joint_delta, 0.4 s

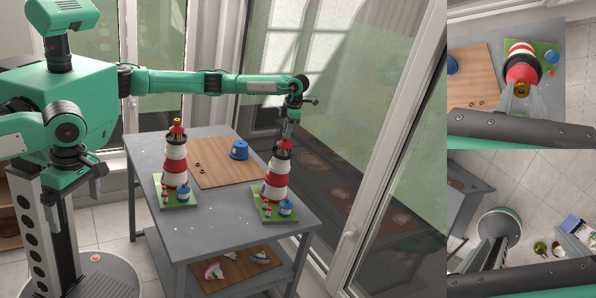R joints 142 73 -120 125 -67 98 -130, 413 -359 427, 0 0 -100, 0 -100 0, 110. L joints 84 45 -65 60 -104 105 38, 721 468 334, -1 0 -100, 44 -90 0, 25. Torso joints 714. Base. Camera 874 -805 945, -27 83 -50, 93 36 11

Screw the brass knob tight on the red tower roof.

L501499499499500500490521 B500500500
